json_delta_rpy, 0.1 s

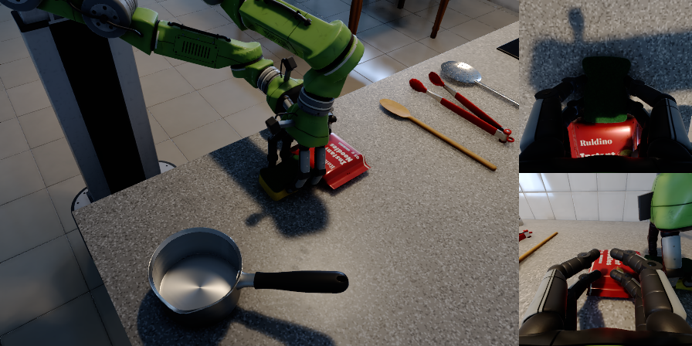R 644 293 56, 98 12 -17, 13 -99 2, 13, tips 18 -15 146, 18 14 147, -18 14 147, -18 -15 146. L 690 173 24, -2 -27 -96, -100 6 0, 47, tips 18 31 147, 18 -32 147, -18 -33 147, -18 33 147. Camera 1123 -190 601, -58 39 -72, 56 83 1

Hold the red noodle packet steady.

{"left": {"grip": 0.25}}
